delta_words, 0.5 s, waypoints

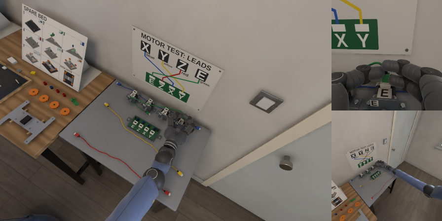R 211 760 467, 42 9 90, 90 7 -42, 0, tips 0 -15 160, 15 0 159, -15 14 161. Base. Camera 838, 12 83 54, 99 -15 0

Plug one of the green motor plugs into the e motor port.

R left 1 down 18 tipaway 0t500520486i500488492m500481490
